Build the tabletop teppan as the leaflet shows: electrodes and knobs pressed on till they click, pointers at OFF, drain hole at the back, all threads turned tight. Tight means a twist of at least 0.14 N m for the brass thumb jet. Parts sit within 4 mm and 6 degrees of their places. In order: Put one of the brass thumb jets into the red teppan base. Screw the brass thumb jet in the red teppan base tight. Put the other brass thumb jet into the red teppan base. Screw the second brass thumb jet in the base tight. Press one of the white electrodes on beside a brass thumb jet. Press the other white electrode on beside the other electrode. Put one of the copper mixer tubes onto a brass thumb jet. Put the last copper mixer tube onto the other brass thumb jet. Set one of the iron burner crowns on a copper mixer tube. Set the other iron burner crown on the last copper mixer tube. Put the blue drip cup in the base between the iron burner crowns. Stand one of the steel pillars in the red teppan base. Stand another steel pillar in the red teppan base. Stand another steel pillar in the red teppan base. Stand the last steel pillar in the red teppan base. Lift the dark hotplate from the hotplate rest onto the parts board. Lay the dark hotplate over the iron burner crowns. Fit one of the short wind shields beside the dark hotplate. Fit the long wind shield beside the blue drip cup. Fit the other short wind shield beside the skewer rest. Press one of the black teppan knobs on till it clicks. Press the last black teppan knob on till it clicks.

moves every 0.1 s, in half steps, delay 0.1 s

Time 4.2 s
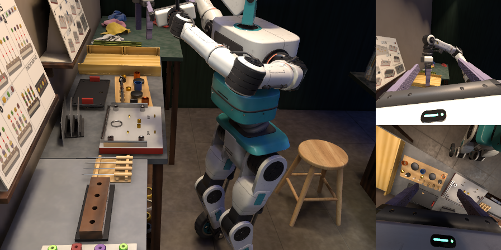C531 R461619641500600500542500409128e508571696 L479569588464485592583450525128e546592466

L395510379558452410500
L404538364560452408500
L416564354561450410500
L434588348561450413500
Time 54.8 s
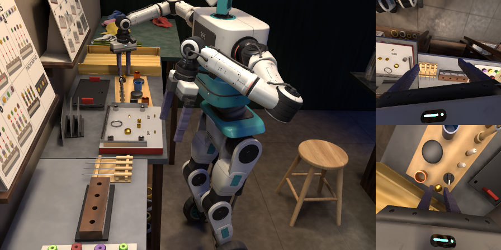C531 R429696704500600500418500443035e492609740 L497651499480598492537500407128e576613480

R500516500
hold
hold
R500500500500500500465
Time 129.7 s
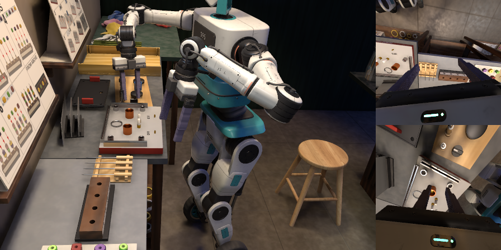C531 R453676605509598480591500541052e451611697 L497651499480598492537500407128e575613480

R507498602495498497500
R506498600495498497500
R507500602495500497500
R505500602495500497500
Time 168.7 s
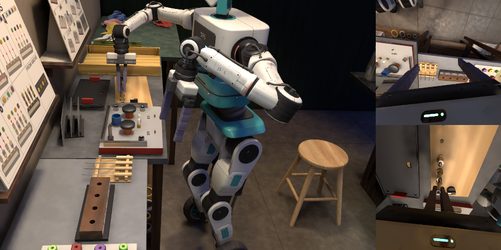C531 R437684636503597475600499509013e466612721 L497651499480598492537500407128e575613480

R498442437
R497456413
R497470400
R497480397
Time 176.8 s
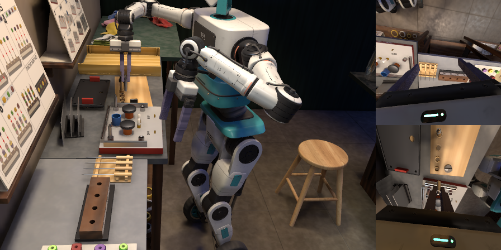C531 R447666612503597476599500514013e455606705 L497651499480598492537500407128e575613480

R531486401497496500500
R531486401498494501500
R532486400498494501500e474486400
R532486400497496500500e482484404
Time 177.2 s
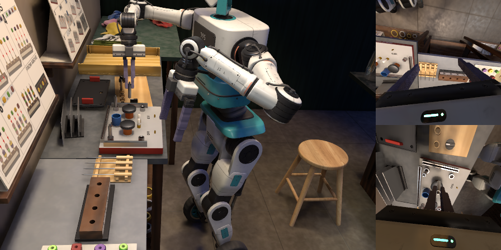C531 R453663593504597476598500517013e447604684 L497651499480598492537500407128e575613480

R534488401497496500500e489490404
R534488401500496500500e497488400
R532486400500496500500e504488399
R532488400498494501500e511494402
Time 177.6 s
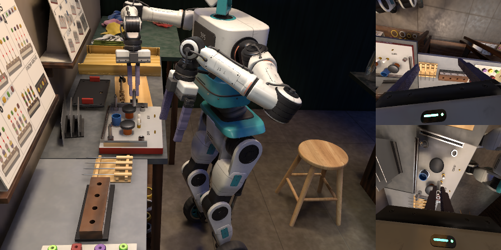C531 R460660570505597476598500520013e447601661 L497651499480598492537500407128e575613480

R532496402497494500500e518498404
R532508402497496500500e524500409
R529528408498496501500
R524548422498496501500
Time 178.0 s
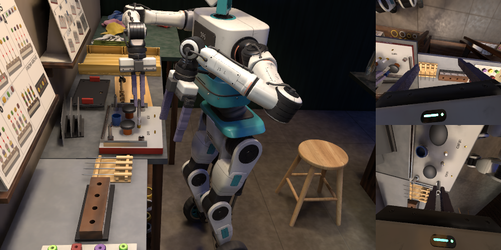C531 R467662549506597476597500524013e452602639 L497651499480598492537500407128e575613480

R515556452
R504552479
R499534496
hold
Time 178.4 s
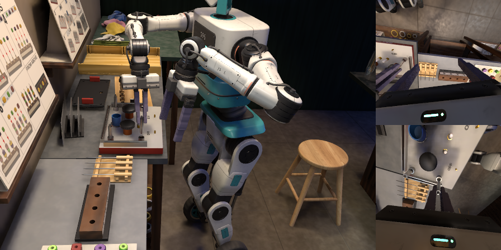C531 R470673542506597475597500525013e455608633 L497651499480598492537500407128e575613480

hold
hold
R498506501
R497514503
R497522503499498498500
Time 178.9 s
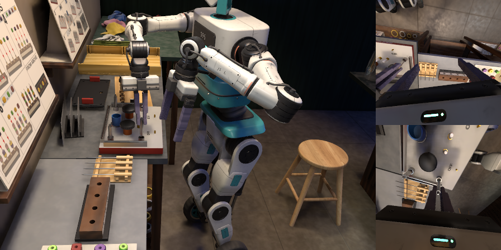C531 R469675542506597475597500525013e455609633 L497651499480598492537500407128e575613480

R498526501
R500526500500500500500
R500524500
R500514500
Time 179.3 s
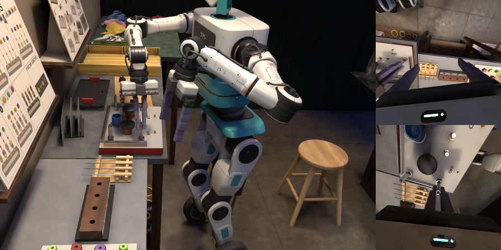C531 R469680542507597475597500526013e454612633 L497651499480598492537500407128e575613480

hold
R500500500
hold
R500500500500500500511
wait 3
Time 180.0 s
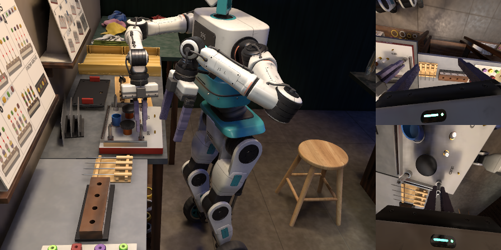C531 R469681542507597475597500526013e454612633 L497651499480598492537500407128e575613480

hold
hold
R500498500
R500480500e498480501
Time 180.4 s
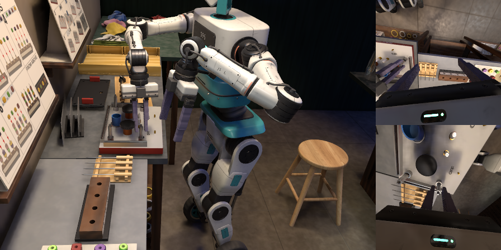C531 R469681542507597475597500526024e454612633 L497651499480598492537500407128e575613480

R500462500e498472501
R500454500
R500454500
R500456500
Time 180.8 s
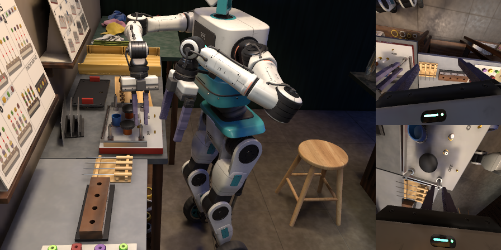C531 R469671542507597475597500526024e454607633 L497651499480598492537500407128e575613480

R500460500
R502476499
hold
hold
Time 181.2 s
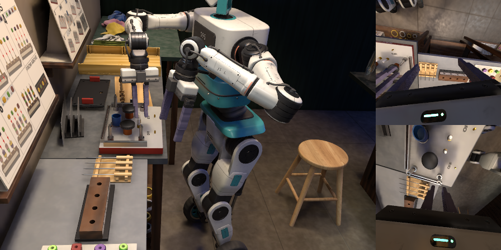C531 R469666542507597475597500526024e455604633 L497651499480598492537500407128e575613480

hold
hold
B500500496
B500500484
B500500468
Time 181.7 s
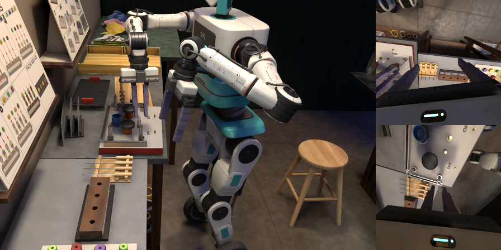C531 R468666544506597475597500524024e455604635 L495651500480598493535500406128e572613479

R498500504 L497500503 B500500453
B500500442
R498500501 B500500435
R498500501 B500500434
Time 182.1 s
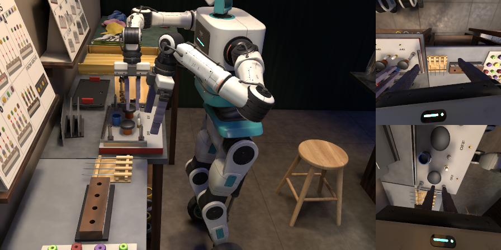C531 R456666560502597474600500507024e459604653 L475651513479598496518500402128e548613479

B500500438
B500500446
R502500499 B500500458
B500500473
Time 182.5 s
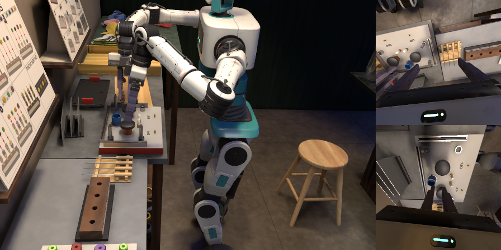C531 R448666579498596474599500490024e467604669 L459651529479598499502500400128e525613482

R500500497 B500500489
R502500496 L503500497
hold
hold
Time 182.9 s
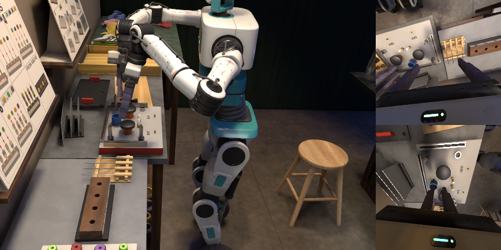C531 R448666580497597474599500488024e468604670 L457651530479598500500500400128e523613483

hold
R495502529500504500500
R491504559500510500500
R487506582500516500500
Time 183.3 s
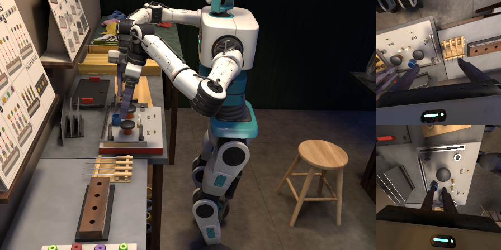C531 R447666586496597474599500484024e467605677 L457651530479598500500500400128e523613483

R484506595500518500500
R483506601500516500500e511498591
R485506602502516499500e517498589
R485508602502518499500e523502586
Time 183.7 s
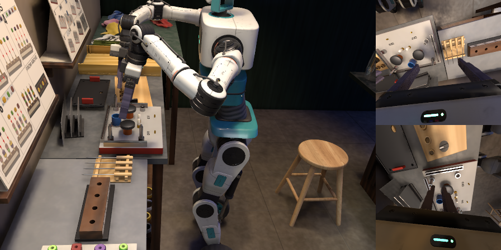C531 R443667608492596475596500471024e470605697 L457651530479598500500500400128e523613483

R483508601502518499500e528506583
R483506601502518499500e533504579
R485506599502518499500e537500575
R486510601502518499500e542506574
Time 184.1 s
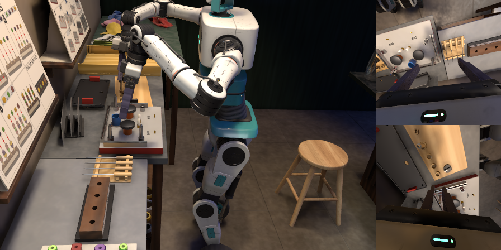C531 R440669631489597476591500458024e477606716 L457651530479598500500500400128e523613483

R483510601500516500500e545506569
R482512599500516500500
R483518593502516499500
R484524572502514499500
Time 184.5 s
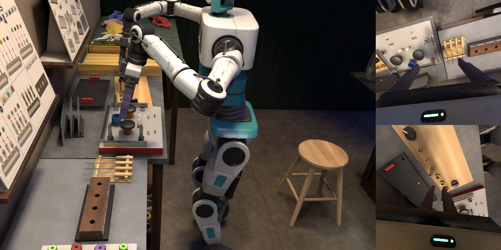C531 R436672653486596478585499447024e487608730 L457651530479598500500500400128e523613483

R488528546501510502500
R493518521
hold
R500500500
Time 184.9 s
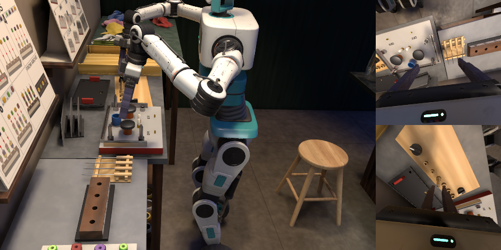C531 R434676659485596478582500443024e490610733 L457651530479598500500500400128e523613483

R500500500
R500502500
R497516500
R496532498500500497500
R496538495
